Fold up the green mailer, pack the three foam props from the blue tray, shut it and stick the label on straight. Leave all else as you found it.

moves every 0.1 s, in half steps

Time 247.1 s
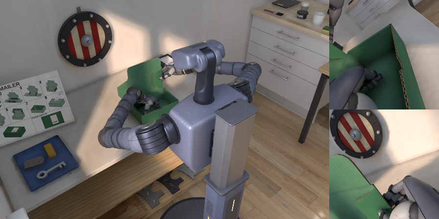C540 R485741620422541453449500586000t514545620i520560623m504561623r487562621l472564609e607714587 L472778587501600502435503424096t515510623i521396625m503396625r488396622l472397603e428737494

R490498502t505523488i500481492m500493498r500497500l500498500 Lt499495501
R492498503t505524487i500480492r501494498l500498500
Rm500492497l500498500 Lm502504502
Rm500492497r501494498
Rt505523488r500495498
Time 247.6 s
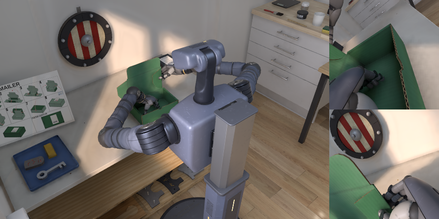C540 R485741620422541453449500586000t514545621i520559624m504560623r487560621l472560609e606714588 L471778587501600502436503423096t516510623i521396625m503397625r488396622l472397603e428737494

Rt505522489i499482492 Lm502504502
Rt505521490i499483493m501494497
Rt504519491i500484493r500496499 Lt498495501m503504502
R494500499t504518492i501484494
Rt504515494i500488496m500495498r501497499
R495498497t503510496i499491497m500496498
R497498496t502507498i500494498m500498499r500498499
R497500496t501502499i501498499m500499499r500499500
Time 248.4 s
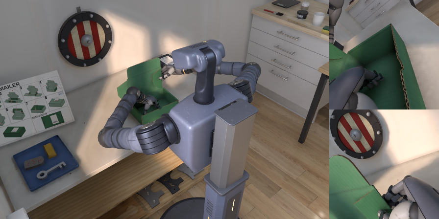C540 R485741620422541453449500586001t514544621i520559624m504560624r488560622l472560609e606714587 L471778587501600503436503423096t516510623i521396625m504397625r488396622l472397603e428738494

R499500497t500499500i501501500m500501500r499500500l500501500 Lm503504502
R502500496t500498500i500502500m500502500r500502500l500503500 Lt497495500
R507500499t501500500i500501500m500501500r500501500l500501500
R519500507t501500500i500501500m500501500r500501499l500502500 L500516496t497495501
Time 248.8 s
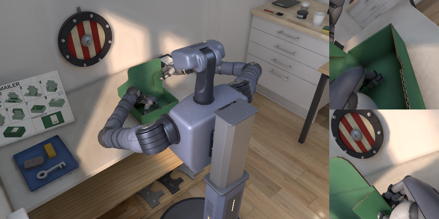C540 R486740619422541453448500586007t513540622i521562625m504563624r487563622l472562609e608714587 L471778587501600502436503423096t516509623i521396625m504396625r488396622l472397603e428737494

R531500518t501496500i500503500m500503500r500504499l500505500 L500498496t497497500i500499499m503504502r500498500l500499500
R542500523t502485501i500510500m500510500r501509499l500510500 L503470495t498498501m503504502l500499499
R549498522t501487501i500506500m500506501r501504500l500506500e529494485 L503440490t500503500m501503501
R564498524503500499500t501484501i500510500m500510501r500508500l501510500 L500416478499496502500t502505500i500499500m498497499e472462498
